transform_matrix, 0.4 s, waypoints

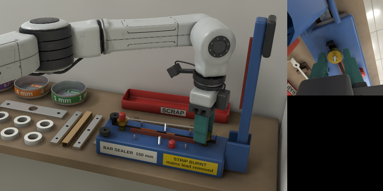R 739 -481 80, -1 0 -100, -94 35 0, 30. Camera -92 -416 618, 88 8 -48, 10 -99 3
matrix: -0.350 -0.937 -0.006 0.739 -0.937 0.350 -0.001 -0.481 0.003 0.005 -1.000 0.080; gripper: 0.030

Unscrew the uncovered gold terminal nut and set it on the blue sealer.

matrix: -0.823 -0.568 -0.003 0.742 -0.568 0.823 -0.002 -0.484 0.003 0.000 -1.000 0.080; gripper: 0.019
